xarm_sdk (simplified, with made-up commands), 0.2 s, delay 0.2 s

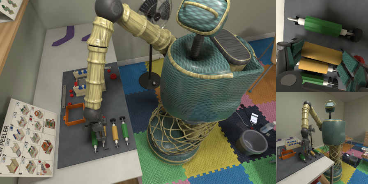R 607 138 85, 0 0 -100, -2 -100 0, 92. Base. Camera 434 569 1012, -9 -58 -81, -98 20 -4
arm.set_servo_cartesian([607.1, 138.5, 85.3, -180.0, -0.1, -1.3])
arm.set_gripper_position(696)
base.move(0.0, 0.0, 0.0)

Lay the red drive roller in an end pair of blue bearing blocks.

arm.set_servo_cartesian([630.0, 63.3, 114.2, -179.8, 0.5, -28.0])
arm.set_gripper_position(614)
base.move(-0.1, 0.0, 0.0)
